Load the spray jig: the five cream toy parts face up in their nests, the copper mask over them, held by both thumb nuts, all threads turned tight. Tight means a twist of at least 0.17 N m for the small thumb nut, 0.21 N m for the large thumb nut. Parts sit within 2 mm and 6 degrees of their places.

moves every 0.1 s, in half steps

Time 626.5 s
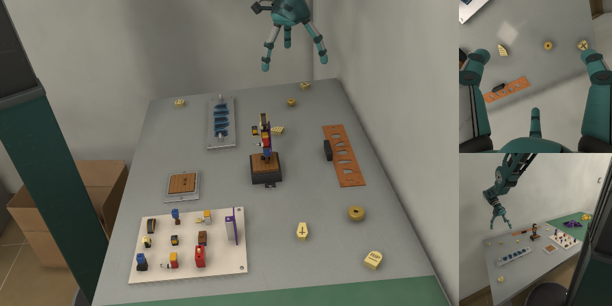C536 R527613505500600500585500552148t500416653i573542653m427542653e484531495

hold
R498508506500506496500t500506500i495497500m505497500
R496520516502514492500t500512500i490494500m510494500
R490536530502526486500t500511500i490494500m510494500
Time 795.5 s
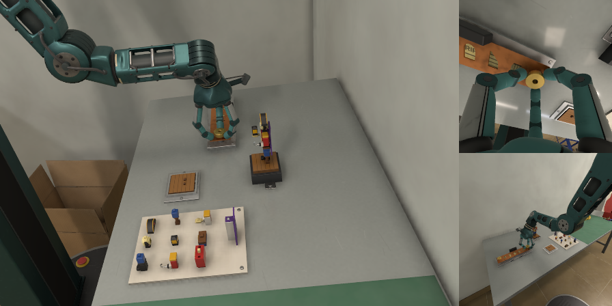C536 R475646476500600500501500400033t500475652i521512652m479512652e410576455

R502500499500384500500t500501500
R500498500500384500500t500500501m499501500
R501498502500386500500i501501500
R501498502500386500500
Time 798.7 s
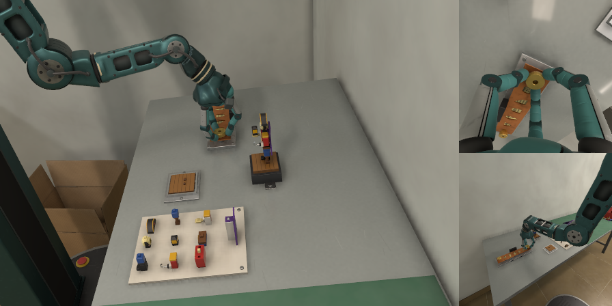C536 R475645476501600500400501507026t500479653i519511653m481511652e395581458

R500500500501522502500t500524486i469482479m529483480
R500500500500536500500t500521488i473484482m525485483
R498500501500562500500t500520489i474485483
R496498502501590502500t500522488i472484481m529484481
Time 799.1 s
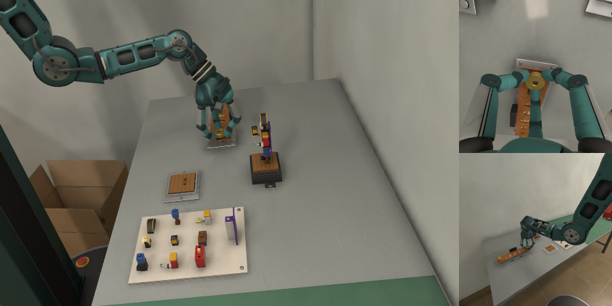C536 R475646476500600500406500533024t500480652i517510652m482511652e397580460

R498500501501608502500t500520490i475485484m525485484
R499500503498618501500t500522488i472484481m528484481
R499498503498620501500t500525486i469482477m531482477
R501500502498620501500t500526485i467481476m533481476
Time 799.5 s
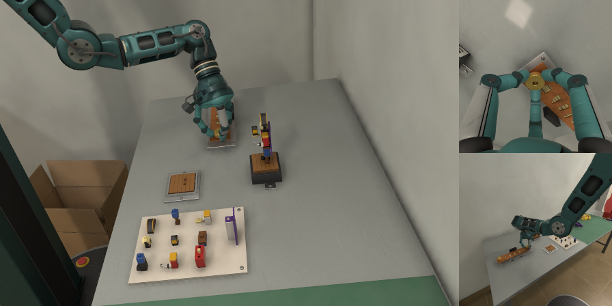C536 R475646476500600500471500596024t500480652i517510652m482510652e409575467

R501500502499622503500
R501498502501622502500
R502498499501620502500
R502498499501620502500
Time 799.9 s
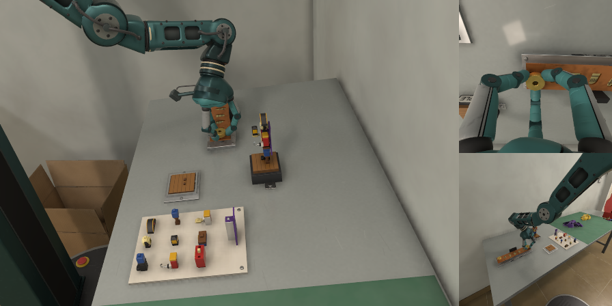C536 R475646476500600500546500589023t500481651i517510652m482510652e425565471

R502498499501620502500
R502498499501620502500
R501498497501622502500
R501498497501622502500
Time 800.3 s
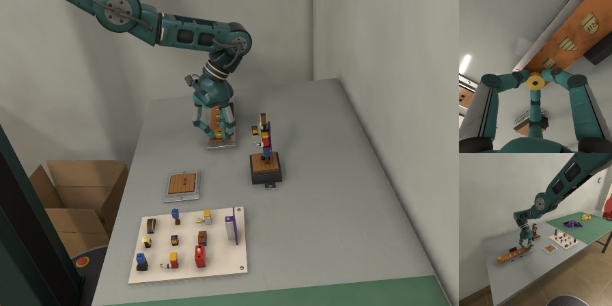C536 R475646477500600500598500521023t500481651i517510652m482510652e435558467

R501498497503622501500
R501498497502622499500
R500498496502620499500
R500498496502622499500
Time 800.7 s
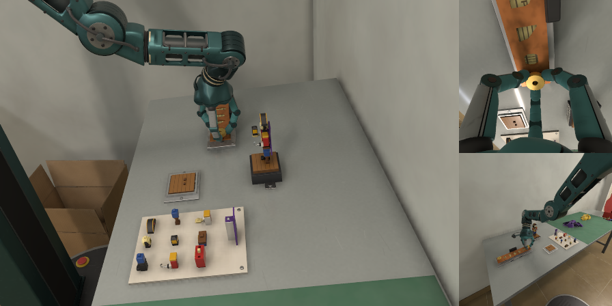C536 R476646477500600499572499430024t500480652i517510652m482510652e427566459

R498498496502622499500
R496500497502622499500
R498498501504618498500t500528484i468482476m530482477
R500498504502608499500
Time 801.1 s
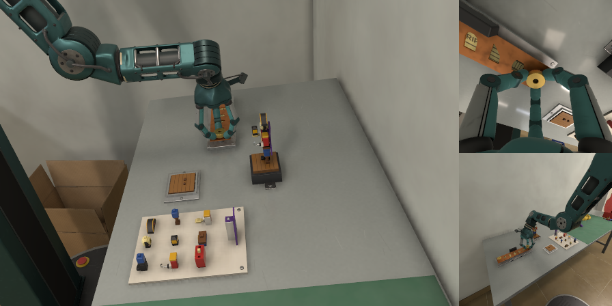C536 R475646476500600500496500400024t500480652i520511653m485509651e411575455

R503500501502594499500m528484479
R503500496501584497500
R498500496502572499500t500525486i465480474m531482477
R497500499501560497500
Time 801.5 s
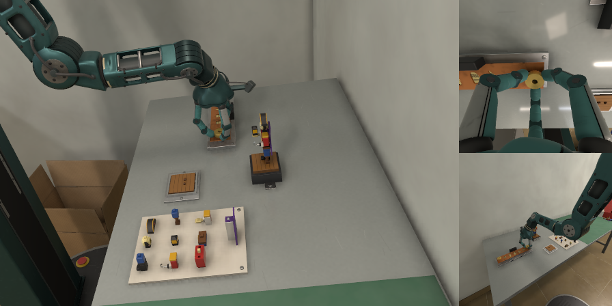C536 R475646476500600500449500414023t500479652i517510652m483510651e401579455

R501500502499544498500i468482476m530483478
R504500503
R504500500500510500500
hold
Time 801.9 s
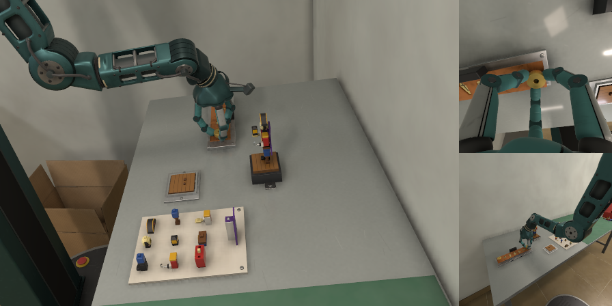C536 R475646477500600500434500425023t500480652i519511652m484509650e398580455

hold
Rt500514493i481489490m516491491
Rt500501500i499500500m501500500
Rt500499500i501500500m499500500
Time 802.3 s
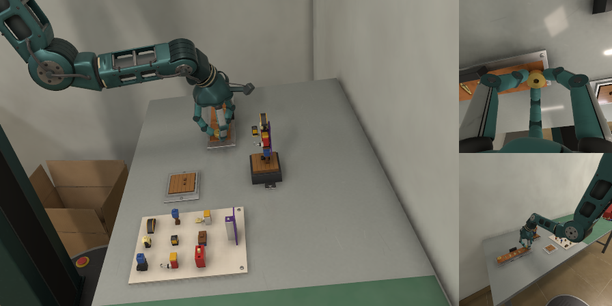C536 R475646477500600500433500426026t500479652i520511653m483510651e398580455

Rt500498500i501500500m499501500
Rt500498499i501501499m499501499
Rt500498499i502501499m499501499
Rt500492500i507504500m492504500
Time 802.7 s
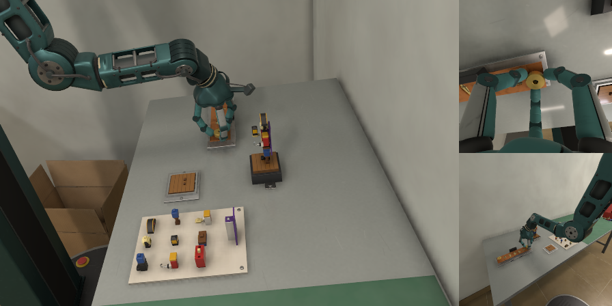C536 R475646476500600500432501426031t500476652i521512652m480511651e398580455

Rt500490500m490506501
Rt500493501
Rt500498500m497502501
R498494501i501501500
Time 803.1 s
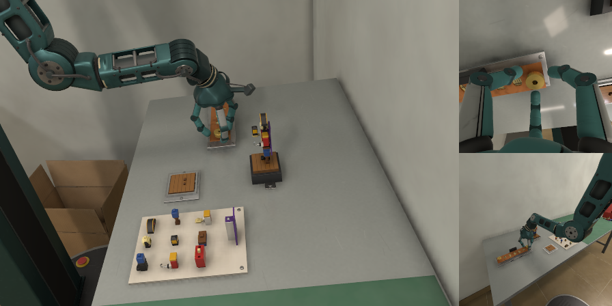C536 R475646476500600500432501426048t500468652i527516653m472516652e398580455

R498484501
R500468500
R500448500
R500432500
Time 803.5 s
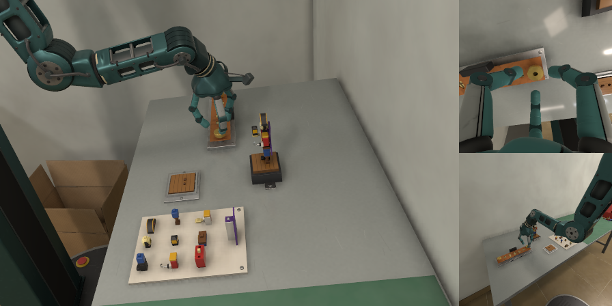C536 R475637476501600500432501426047t500468652i527516653m472516652e397580455

R500422500
R500430500
R500448500
R500472500
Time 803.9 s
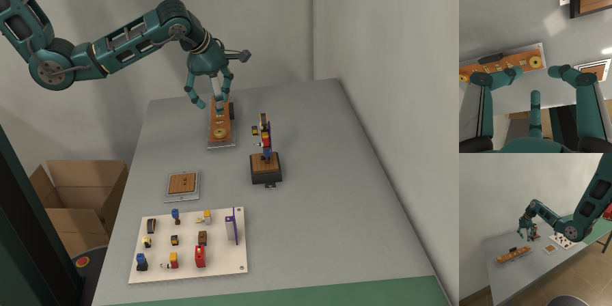C536 R475624476501600500432501426047t500468652i528516653m472516652e398580455

R500488500
hold
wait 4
R503500501
hold
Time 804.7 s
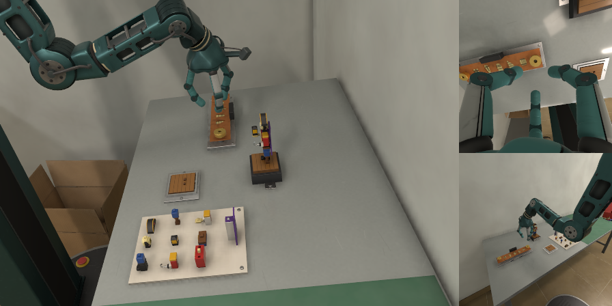C536 R475623476500600500432501426047t500468652i528516653m472516652e399580455

hold
hold
hold
hold
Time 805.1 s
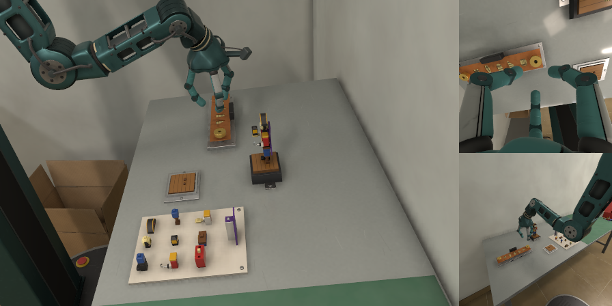C536 R475623476500600500432501426047t500468652i528516653m472516652e399580455

hold
hold
hold
hold
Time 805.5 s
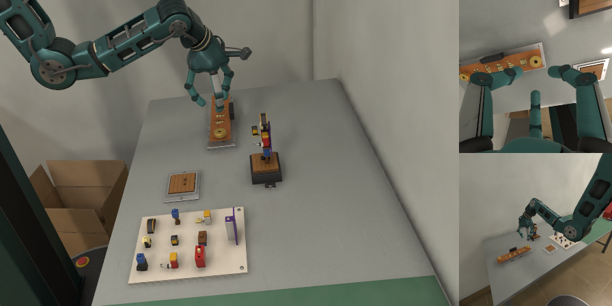C536 R475623476500600500432501426047t500468652i528516653m472516652e399580455

done
